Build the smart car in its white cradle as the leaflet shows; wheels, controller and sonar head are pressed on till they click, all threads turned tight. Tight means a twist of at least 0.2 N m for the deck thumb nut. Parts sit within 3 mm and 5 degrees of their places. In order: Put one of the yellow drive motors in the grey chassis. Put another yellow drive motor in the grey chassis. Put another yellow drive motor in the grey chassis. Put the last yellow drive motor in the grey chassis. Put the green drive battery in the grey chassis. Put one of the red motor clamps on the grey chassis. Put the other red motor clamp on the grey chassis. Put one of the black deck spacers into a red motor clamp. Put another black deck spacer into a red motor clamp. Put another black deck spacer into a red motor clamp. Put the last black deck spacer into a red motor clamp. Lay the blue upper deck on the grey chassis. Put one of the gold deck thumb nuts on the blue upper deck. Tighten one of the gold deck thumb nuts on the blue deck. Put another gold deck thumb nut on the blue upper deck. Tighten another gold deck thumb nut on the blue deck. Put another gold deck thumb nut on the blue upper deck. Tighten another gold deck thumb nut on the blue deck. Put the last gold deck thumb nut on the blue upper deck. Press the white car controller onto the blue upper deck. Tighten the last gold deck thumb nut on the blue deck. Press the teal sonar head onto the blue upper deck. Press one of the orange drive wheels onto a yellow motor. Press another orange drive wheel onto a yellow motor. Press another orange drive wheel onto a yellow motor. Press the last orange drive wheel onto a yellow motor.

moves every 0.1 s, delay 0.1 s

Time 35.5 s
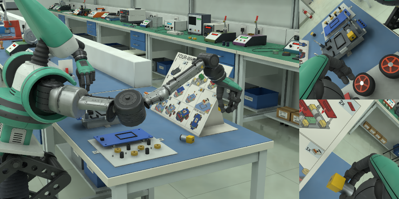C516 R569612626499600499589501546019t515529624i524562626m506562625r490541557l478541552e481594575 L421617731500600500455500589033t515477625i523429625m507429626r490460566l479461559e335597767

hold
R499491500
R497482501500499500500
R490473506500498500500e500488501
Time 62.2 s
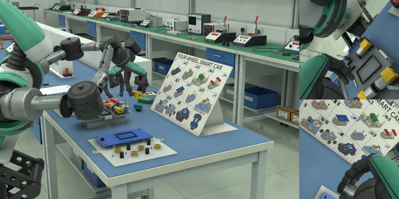C516 R483600647499600500589501545019t515528625i524562626m506563625r490543556l478542551e448582556 L462609681513596474590499543033t515478625i523429626m507430626r490460562l478460555e408569740

R467501515498499502500 L507482517504473504500r500500502l501501503
R454501522498499504500 L510491524505468505500r500500502
R444501527498500505500e505491527 L513497529505466506500r500500502
R441501528497500505500e504488533 L515498530504465507500l500499501
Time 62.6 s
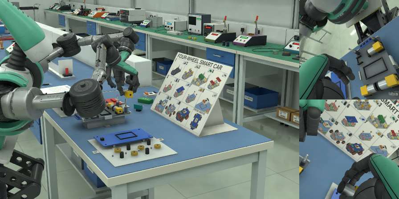C516 R471601652496600498589504545019t515528625i524562626m506563625r490543556l478542551e449581561 L465601688515598484571500570032t515477625i524429626m507430626r490460564l479461558e403566743

R440502528497500504500e503489537 L515500531504465507500r500500501
R442503527498499504500e499483536 L516499531503465507500l500500501
R451508523498500504500e497481529 L515501530502466507500
R463514517498500504500e497488523 L515503528502467507500
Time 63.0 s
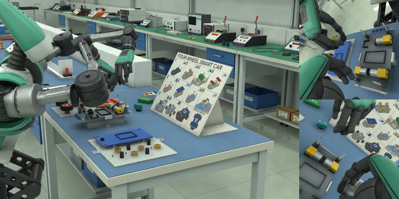C516 R448602664491599495589511545019t515528625i524562626m506563625r490543556l478542551e451575575 L471601701510599496530501596032t515477625i524429626m507430626r490460566l479461559e398566746

R479524510t501516495i499491497m500494498e500502514 L512510521501471507500
R491530504 L509515514501477505500
R498533501 L505516507501486503500
R500530500 L501512502500494501500
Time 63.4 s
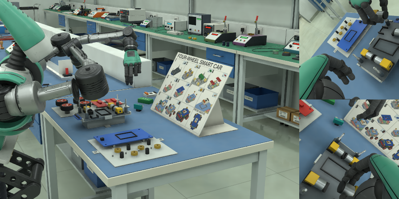C516 R437610669487599493588515545019t514529624i524561626m507563626r490543556l478542551e451574581 L476604710501600500489500599032t515477625i524429626m507430626r490460566l479461560e395566748

R500523500 L499507500500498500500
R500515499
R499507499
hold
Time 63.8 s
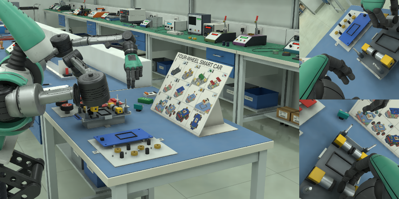C516 R437620669487599493588515545019t514529624i524561626m507563626r490543556l478542551e451579580 L477608711500600501483499599032t515477625i524429626m507430626r490460566l479461560e394567749

R500500500
hold
hold
R499500500499502500500
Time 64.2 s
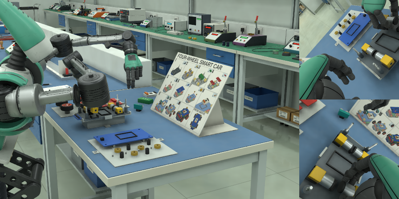C516 R437621669487599493588515545019t514529624i524561626m507563626r490543556l478542551e452580580 L476607711500600501483499599032t515477625i524429626m507430626r490460566l479461560e394567749

R499501500499505499500t503516496
R499503501498506499500
R500504501498506499500
R500504501
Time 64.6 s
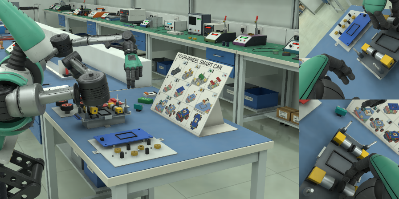C516 R437622669487599492591515539019t515528625i524561626m507563626r490543556l478542551e451579582 L476607711500600501483499599032t515477625i524429626m507430626r490460566l479461560e394567749

R501504501
R501504501
R500503502501501499500
R499502501502501496500
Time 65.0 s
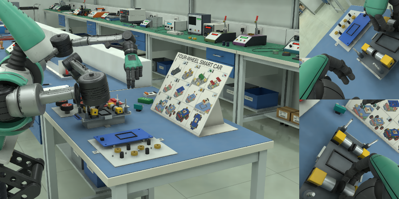C516 R438624669488599492592515537019t515529625i524561626m507563626r490543556l478542551e451580584 L476607711500600501483499599032t515477625i524429626m507430626r490460566l479461560e394567749

R497502500503500494500
R497503499503499493500
R497504499504500494500
R498504499503500495500
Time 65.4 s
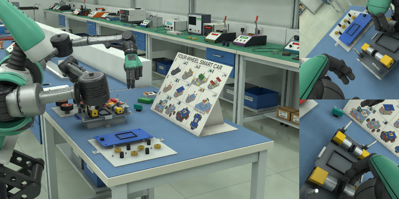C516 R437625669496600495593506537019t515528625i524561626m507563626r490543556l478542551e451579584 L476607711500600501483499599032t515477625i524429626m507430626r490460566l479461560e394567749

R498503499502500497500
R499502500501500498500
hold
hold
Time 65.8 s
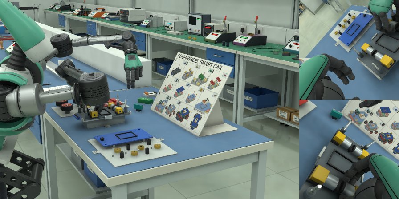C516 R437626669500600498593501537019t515528625i524561626m507563626r490543556l478542551e451580583 L476607711500600501483499599032t515477625i524429626m507430626r490460566l479461560e394567749

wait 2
L500499503500499500500
L499497508501498500500
L498494516502496499500
L496492522503494498500
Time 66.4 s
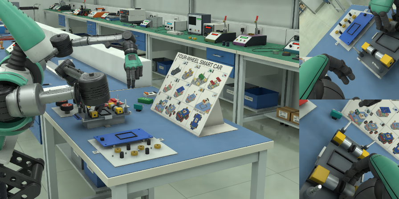C516 R437626669500600498593501537019t515528625i524561626m507563626r490543556l478542551e451580583 L477607712500600501482499598032t515477625i524429626m507430626r490460566l479461560e394567749

L495490528504492498500
L493489534504490498500e483493505
Re499496500 L491487540504488498500e479492505
L488486545504487497500e475495507
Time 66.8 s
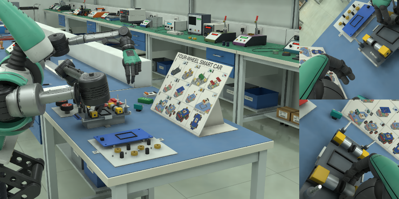C516 R437626669500600498593501537019t515528625i524561626m507563626r490543556l478542551e451580583 L475604723502600506472495596032t515477625i524429626m507430626r490460566l479461560e388566752

L484486549504486497500e473499508
L481487551504484497500e472501508
L478489553503483497500e469502507
Rt504516496i498491497 L475491553501483497500e469505507
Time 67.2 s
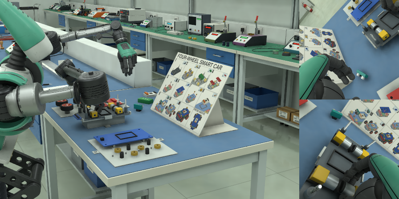C516 R437626669500600498593501537019t515528625i524561626m507563626r490543556l478542551e451579583 L470598743505599512453492588032t515477625i524429626m507430626r490460566l479461560e378565755

L472495552500483497500e468510507
L471499550498482498500e471515507
L472505546497483498500e473518506
L474510541496484498500e475522505
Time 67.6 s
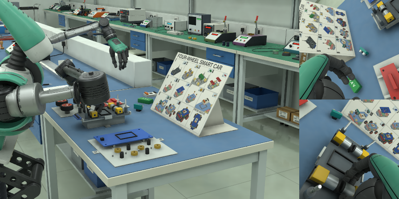C516 R437626669500600498593501537019t515528625i524561626m507563626r490543556l478542551e451579583 L459596764506599513433495574032t515477625i524429626m507430626r490460566l479461560e365569758

L477515535495485498500e480526505
L481520528493487498500e485529504
L487524521492489499500e490531503
L495526513492491499500e497531502
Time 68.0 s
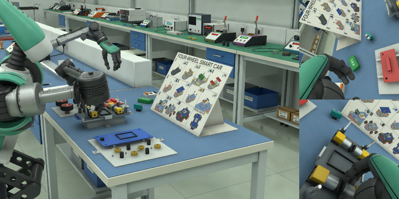C516 R437626669500600498593501537019t515528625i523561626m507563626r490543556l478542551e451579583 L451600778507599508420501560032t515477625i524429626m507430626r490460566l479461560e356580760

Re500501501 L502527506492493499500e503531501
L509527499492495500500e508531500
L516524493493497500500e516529500
L521524487494499501500
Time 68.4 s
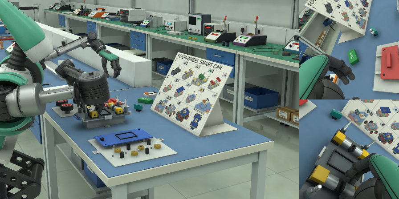C516 R437626669500600498593501537019t515528625i523561626m507563626r490543556l478542551e451579583 L450613782508600495413510548032t515477625i524429626m507430626r490460566l479461560e357592761

L526520483495500501500
L529515480497501502500e527517497
L530511477499503502500e529513496
L531506475500504502500e530508495
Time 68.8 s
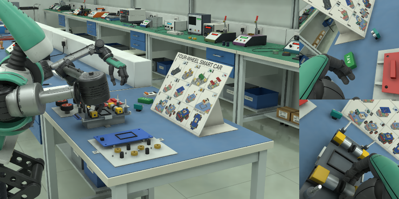C516 R437626669500600498593501537019t515528625i523561626m507563626r490543556l478542551e451579583 L459621776506599488412511547032t515477625i524429626m507430626r490460566l479461560e366602760

L531502474501504502500e530505494
L530497474503504502500e529501494
L528495474504504501500e527499494
L526492475504504501500e525498493
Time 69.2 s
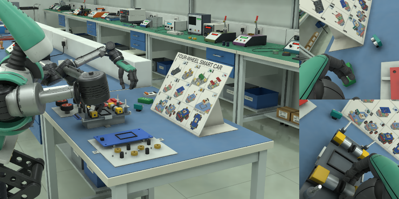C516 R437626669500600498593501537019t515528625i523561626m507563626r490543556l478542551e451579583 L471623765502599489415507552032t515477625i524429626m507430626r490460566l479461560e379604757

L523490478504503500500e523495494
L520490480504503500500e520494494
L517490483504502500500e516493495
L513491486504502500500e514493496
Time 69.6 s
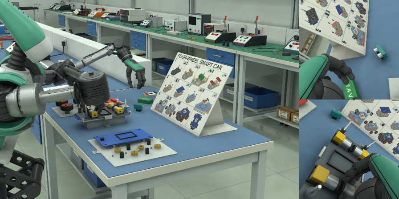C516 R437626669500600498593501537019t515528625i523561626m507563626r490543556l478542551e451579583 L481620756500600495417503556032t515477625i524429626m507430626r490460566l479461560e388603755

L510492489504502500500e510495496
L507494492e507496497
L504497495
hold
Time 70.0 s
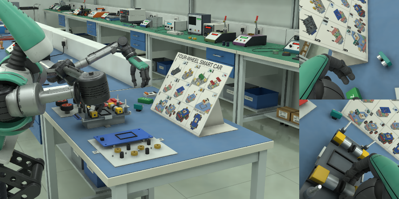C516 R437626669500600498593501537019t515528625i523561626m507563626r490543556l478542551e451579583 L485617751500600500419500558032t515477625i524429626m507430626r490460566l479461560e393600753

L500499500
hold
L499499500501500500500
hold
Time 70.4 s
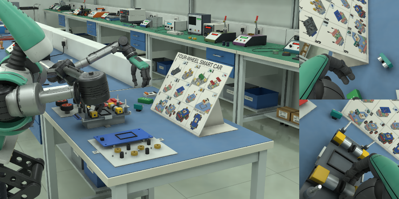C516 R437626669500600498593501537019t515528625i523561626m507563626r490543556l478542551e451579583 L486617751500600499419500558032t515477625i524429626m507430626r490460566l479461560e393600753

Rt502509498i499495499m500496499 L501502502t500504500i500497500m500496500
Rt500501500i500499500m500499500 L504505506t500509500i500491500m500491500
Rt500499500i500501500m500501500 L508512511t500514500i500486500m500486500
Rt500499500i500501500m500502500 L512519517t500517500i500484500m500484500
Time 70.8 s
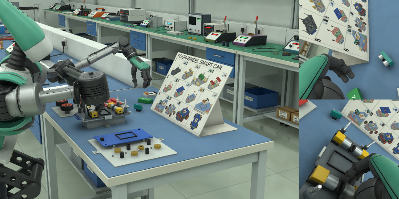C516 R437626669500600498593501537021t515527625i524562626m507564626r490543556l478542551e451579583 L487618753500600500419500558044t515483625i524423626m507423626r490460566l479461560e394600752

R500497500t500498500i500502500 L514525519501499500500t500518500i500483500m500483500
R500491500i500503500m500503500 L512527517t500518499i500483500m500483500
R500480499t501494499i500509499m500507499r500498502l500499502 L508523512t500512499i499491500m500488499
R499468499m500507499r500498506l500499503e496478498 L503516506i500495499
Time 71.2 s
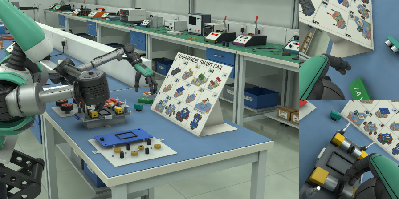C516 R437624669500600498593501537026t515525625i524565626m507567626r490542556l478542551e451578583 L492628760499600501418499558090t515506625i524399626m507401626r490460566l479461560e399601749

R500462497500499500500t500497500r500500505l501497504e493469494 L501508502
R502462492500496500500m499502500r500500503l501499505e494474485 L499503500
R507471481500490500500r500500502
R515487465500481500500r500500502l500501503
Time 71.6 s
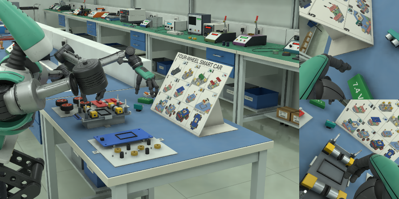C516 R437610667500600498591501540037t515521625i524573625m506573625r490541562l479539557e449569580 L492631761500600501418499558094t515509624i524402627m507398625r490460566l479461560e399602749

R522501451500474500500r500500502l500500502
R526510442500469500500r500500502e486543410
R526514438500466500500r500500502e470543407
R527516437500465500500
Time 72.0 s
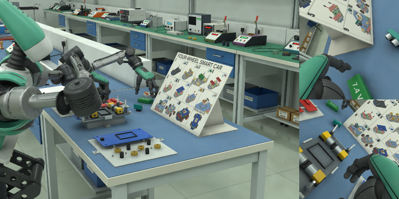C516 R446610648500600499571501571037t515521625i524573625m506573625r490541564l478539559e446578553 L492632760500600501418499558094t515509624i524402627m507398625r490460566l479461560e399603749

R527514437500466500500r500499501
R528515436500466500500r500499501
R529514437500465500500
R529515437500465500500
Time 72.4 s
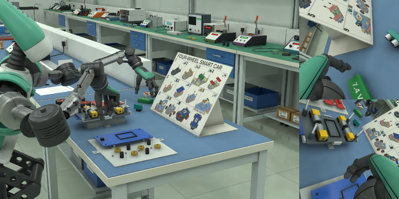C516 R456616622500600500530500595037t515521625i524573625m506573625r490540566l478539559e427590524 L492631760500600501418499558094t515509624i524402627m507398625r490460566l479461560e399603749

R528515437500465500500
R528515437499465500500 L500500500
R526516441499467500500
R522518450499471501500e506503504
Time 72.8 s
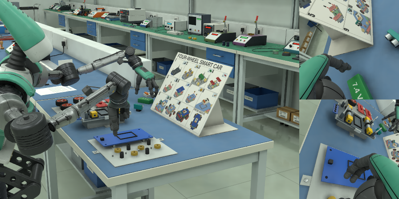C516 R467622597500600501483499599037t515521625i524573625m506573625r490540566l478539559e417593516 L492631760500600501418499558094t515509624i524402627m507398625r490460566l479461560e399603749

R516518464499478501500
R509514480498487500500
R503511491
hold
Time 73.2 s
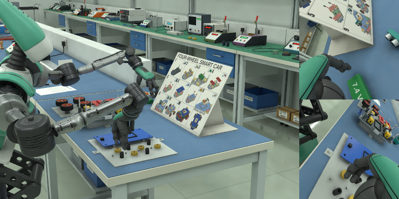C516 R472629584499600501459499591037t515521625i524573625m506573625r490540566l478539559e418595517 L492632760500600501418499558094t515509624i524402627m507398625r490460566l479461560e399603749

hold
hold
hold
L500506500t500497500i500496499m500503500
L500512500t500495500i500499499m500506500
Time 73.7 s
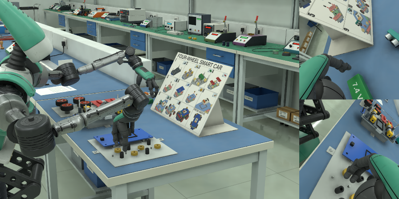C516 R472630584499600500459500591037t515521625i524573625m506573625r490540566l478539559e418595517 L492632760500600501418499558094t515509624i524401627m507398625r490460566l479461560e399603749

L499515500t500495500m500506500
L499514501t500495500i500502499m500506500
L499511501t500495500i500503499m500506500
L500506500t500495500i500504500m500506500
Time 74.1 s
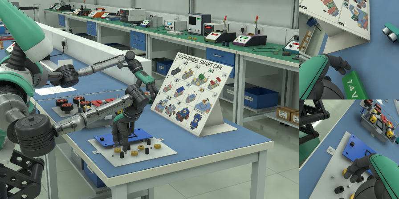C516 R472630584499600500459500591037t515521625i524573625m506573625r490540566l478539559e419595517 L492637761500600501418499558083t515501624i524402625m507406625r490460566l479461560e398605749

L500503499t500495500i500506500m500505500
Lt500495500i500506500m500505500
Lt500495500i500505500m500505500
Lt500499500i500505500m500500501
Lt500501500i500506500m500499500
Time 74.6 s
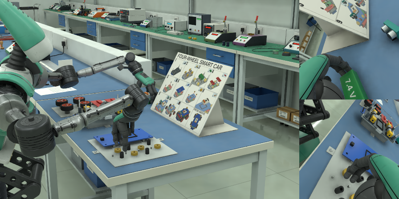C516 R472630584499600500459500591037t515521625i524573625m506573625r490540566l478539559e419595517 L492639761500600501418499558070t515496624i524410625m507412625r490460566l479461560e398606749

L500499500t500499500i500501500m500501500
Lt500492500i500502500m500504499r500500499l500500499
L500498500t500485500i500504500m500506499r500500497l501500497
L500493500t501483500i499507501m500507500
L499485500r500500497l501499497
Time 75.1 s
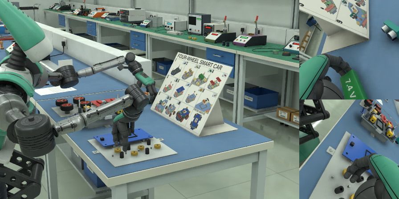C516 R472630584499600500459500591037t515521625i524573625m506573625r490540566l478539559e419595517 L492639761500600502418499558069t515496624i524412625m507412625r490460565l478461559e398606749

L498473498i499509500m499509499r500500497l501499497
L496464495500501500500
L490462483500503500500m500509499r500500497l500500498
L483466470500505500500e485494510
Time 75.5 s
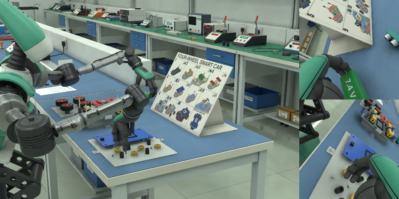C516 R472630584499600500459500591037t515521625i524573625m506573625r490540566l478539559e419595517 L492630760500600501419499558067t515495625i523412626m506412625r490460561l479460555e399603749

L475473455500508500500t500484499i500507500r500499497l500500498
L471478446500510499500
R500499500 L468481440500511499500
L467481439500510499500r500499498l500499499
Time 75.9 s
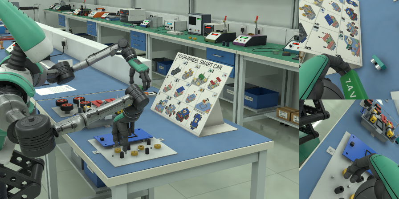C516 R472630584499600500459500591037t515521625i524573625m506573625r490540566l478539559e419595517 L483618744501600502425499566067t515495624i524412626m507413625r490459558l479460553e391602754

L467481439499510499500
L468481440499511499500e490496504
L468481440499511499500r499499499l500499499
L468481440499511499500
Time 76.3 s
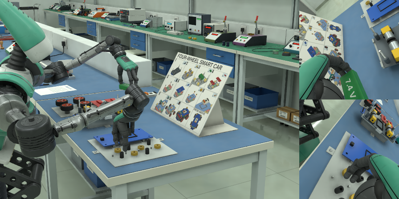C516 R472630584499600500459500591037t515521625i524573625m506573625r490540566l478539559e419595517 L470611720503600502435501576067t515495624i524412626m507412625r490458556l478459552e384602756

L467481439499511500500
L468481440499511500500
L470484443500510499500
L473489449500509499500
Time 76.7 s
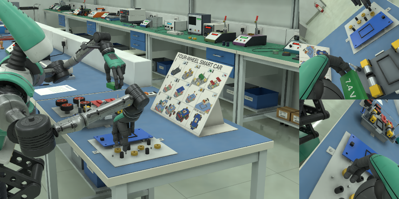C516 R472630584499600500459500591037t515521625i524573625m506573625r490540566l478539559e419595517 L458603696504600501447501585067t515495624i524412626m507412625r490458556l478458551e387601755

L479502462499507500500
L487515476499504500500
L495527489e488507504
L499533497499501500500
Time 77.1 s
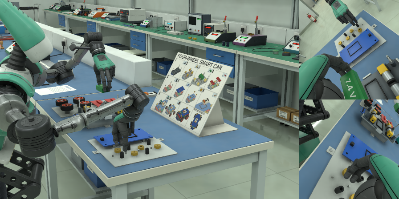C516 R472630583499600500458500591037t515521625i524573625m506573625r490540566l478539559e419595517 L449603680506600501455502589067t515495624i524412626m507412625r490458556l478458551e391602753

L500535500
L500533500
L500524500
L500516500
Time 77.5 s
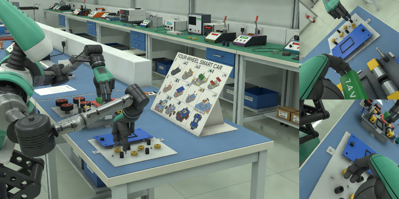C516 R472630584499600500459500591037t515521625i524573625m506573625r490540566l478539559e419595517 L449617679505600500456502590067t515495624i524412626m507412625r490458556l478458551e385605755

L500508500t502484499r500499500
hold
hold
hold
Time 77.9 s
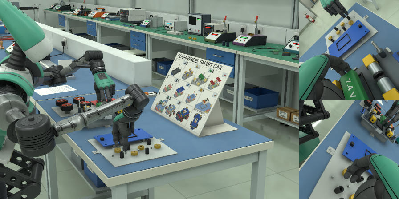C516 R472630584499600500459500591037t515521625i524573625m506573625r490540566l478539559e419595517 L449622680506600500456502590067t516495624i524412626m507413625r490457556l478458551e383606756

L499501500
L499503501
L498505501501499500500
L498505501t500484500
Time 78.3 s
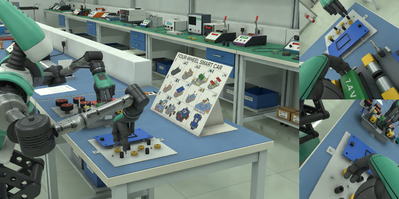C516 R472630584499600500459500591037t515521625i524573625m506573625r490540566l478539559e419595517 L449622680505600500456502590067t516495624i524412626m507413625r490457556l478458551e382606756

L498504501
L498503501500500501500
L498503501500500502500
L500503500500500503500
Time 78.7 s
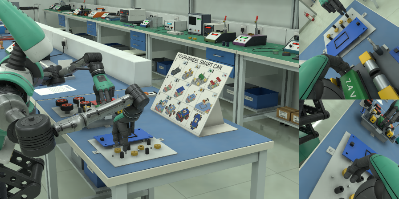C516 R472630584499600500459500591037t515521625i524573625m506573625r490540566l478539559e419595517 L448625680505600501455501589067t516495625i524412626m507413625r490457556l478458551e381606756

L501503499500500503500
L501504499500500503500
L501505500
L501506500500500502500
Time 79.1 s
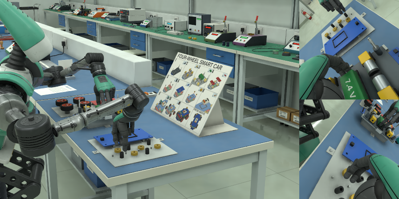C516 R472630584499600500459500591037t515521625i524573625m506573625r490540566l478539559e419595517 L448625680501600501455499589067t515495625i524413625m507413625r490457556l478458551e383607756

L501506500
hold
hold
L500502500
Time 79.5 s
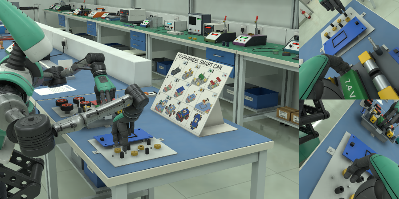C516 R472630584499600500459500591037t515521625i524573625m506573625r490540566l478539559e419595517 L448625680500600501455499589067t516495625i524413625m507413625r490457556l478458551e383607755

L500498500
L500494500500500499500
L500490500500501497500
L500490499499501496500t499483499m500507499
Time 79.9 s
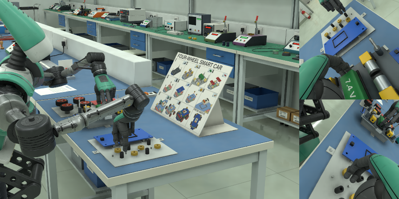C516 R473630584499600500459500591037t515521625i524573625m506573625r490540566l478539559e419595517 L448624680500600501455499589067t516495625i524413625m507413625r490457556l478458551e384607755

L501494499499501496500
L501498500499501497500
L501499500
hold
